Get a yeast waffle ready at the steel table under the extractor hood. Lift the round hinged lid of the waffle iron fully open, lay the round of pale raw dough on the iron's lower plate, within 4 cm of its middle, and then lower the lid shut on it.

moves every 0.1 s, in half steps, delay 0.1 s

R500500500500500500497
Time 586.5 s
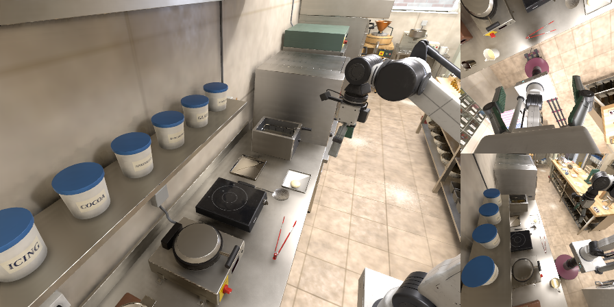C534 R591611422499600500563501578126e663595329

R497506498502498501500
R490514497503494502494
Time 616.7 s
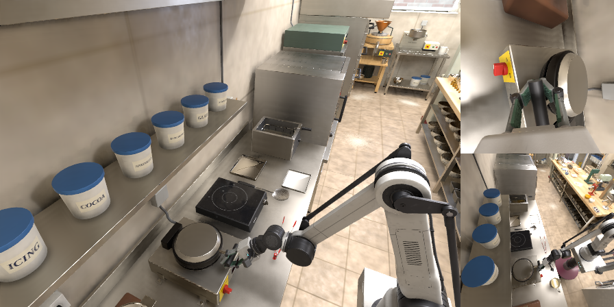C534 R495737398426567500436429531012e607604366

R523508493
R521508492
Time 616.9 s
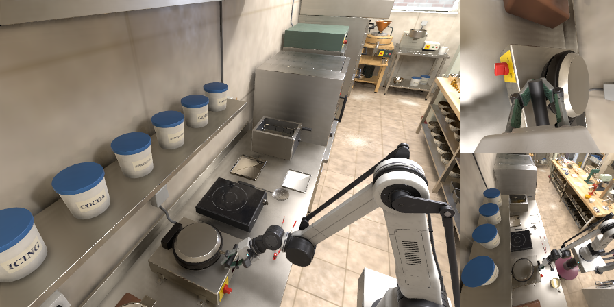C534 R495738397426567499436430531012e606604366

R521508492
R521506492
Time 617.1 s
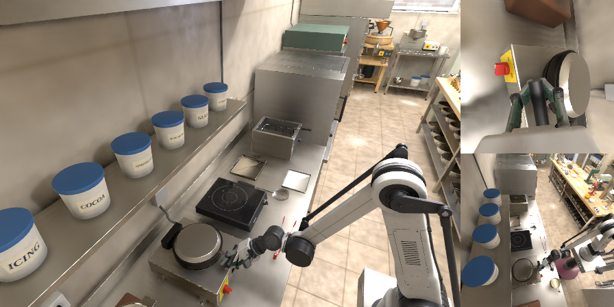C534 R495739397426567499436430531011e605605367

R521506492
hold
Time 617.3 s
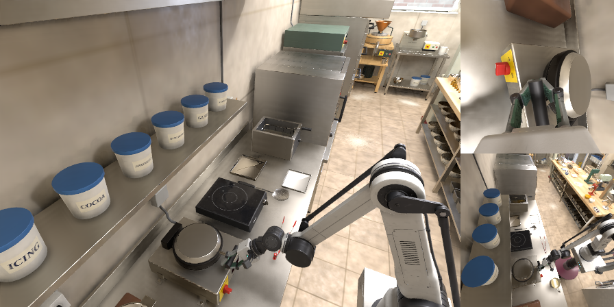C534 R495740397426567499436430531011e605605367

hold
hold
R512500496
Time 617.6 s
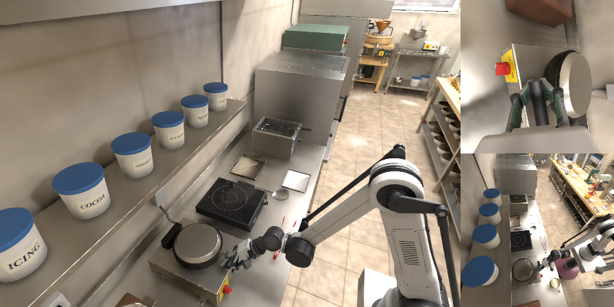C534 R495740397426567499436430531011e604605367

R503500499499498497533
R500500500
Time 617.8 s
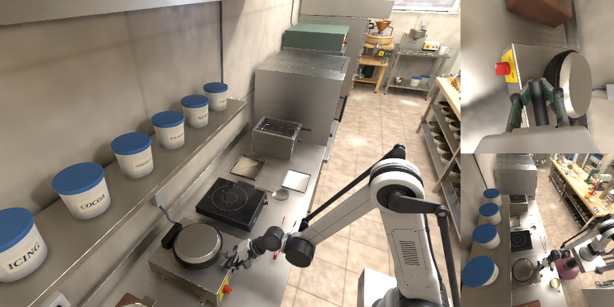C534 R495740397426568499436430531011e604605367

R500498500
hold
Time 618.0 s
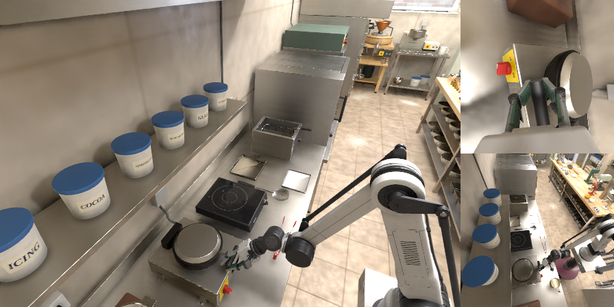C534 R495740397427568498435431531028e604605367

hold
hold
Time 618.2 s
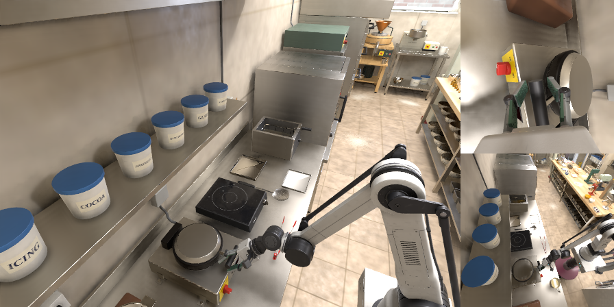C534 R495740397427568498435431531045e604605367

R502500501
R507494500
R518484501500500500504
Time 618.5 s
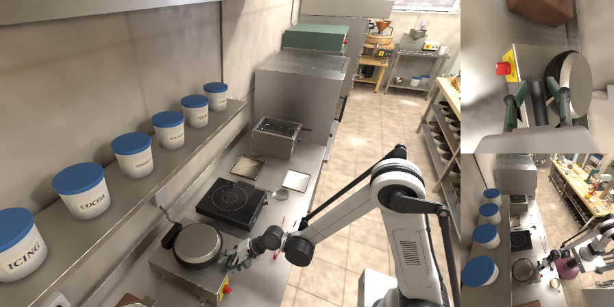C534 R495740397427568498435431531045e604605367

R537466501
R553448501500500500522
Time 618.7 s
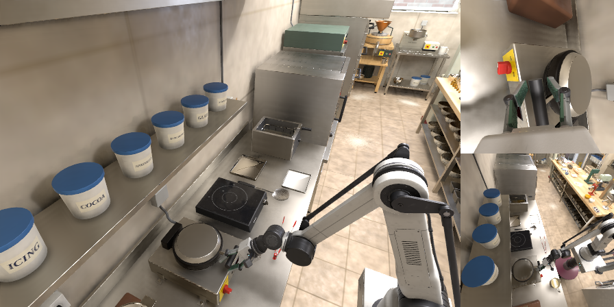C534 R497739397427568498435431531047e606605367

R566426502
R572412501500500500529
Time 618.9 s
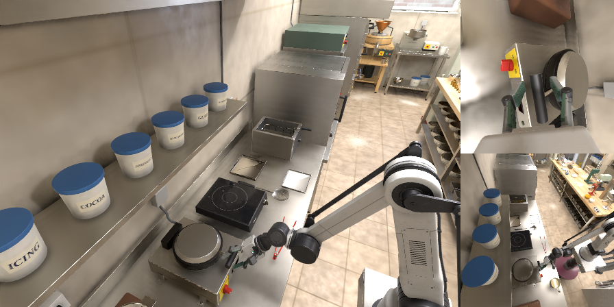C534 R501734398427568498435431531061e611602365

R569410502
R560416501500500500514
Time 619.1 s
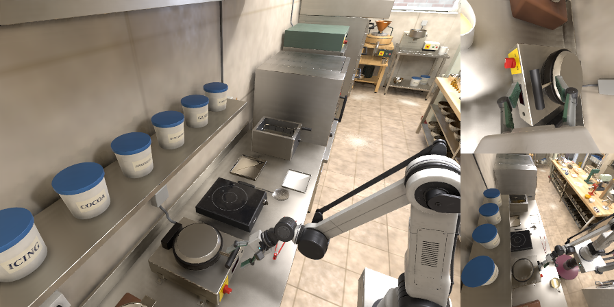C534 R507726398427569498434431531082e621598361

R544434501
R528454500
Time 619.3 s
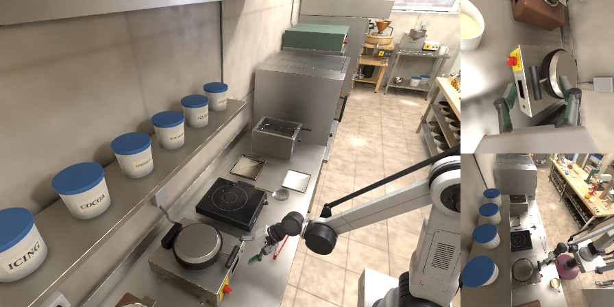C534 R513719398428569498434432531090e631595356

R513476501
R504490500
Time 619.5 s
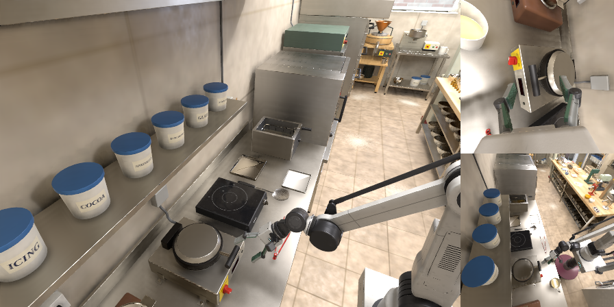C534 R515716398428569498434432531090e637594353

hold
hold
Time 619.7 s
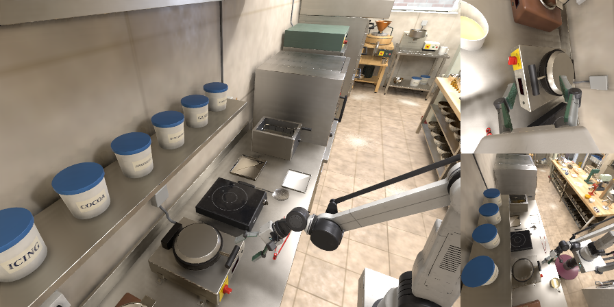C534 R515715398427569498434431531090e639594352

hold
hold
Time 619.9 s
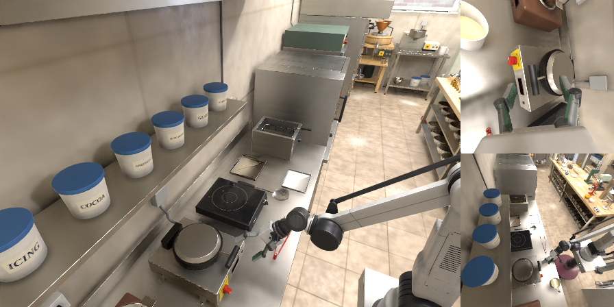C534 R515715398427569498434431531090e639594352

hold
hold
